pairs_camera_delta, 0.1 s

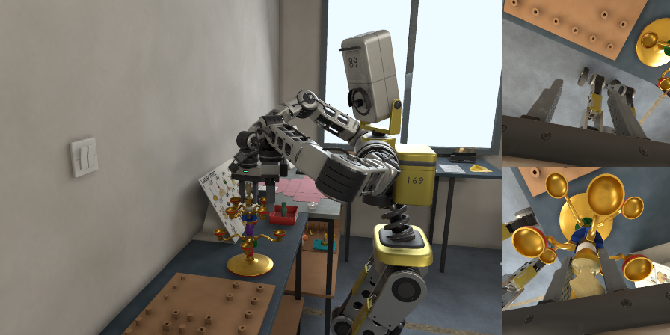R -8 112 1323, 2 97 24, -93 -7 36, 34. L 54 97 1046, 2 97 24, 9 -24 97, 62. Base. Camera 674, -1 -97 -24

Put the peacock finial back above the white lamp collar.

R: grip=+14 | L: position x=+0 y=+0 z=+0 rotation rx=+0.1 ry=+0.0 rz=+0.0 | base forward=+0 left=+0 turn_left=+0.0
